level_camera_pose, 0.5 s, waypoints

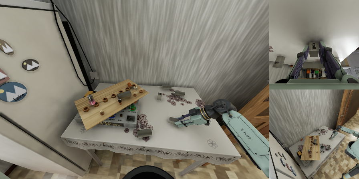R 296 534 339, -55 81 21, -35 0 -94, 31. Base. Head 20 38. Camera 564, 0 62 79, 100 0 0
R574634335445581521465500406031 B500500500 E500500

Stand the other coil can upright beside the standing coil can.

R574607335445581521465501406021
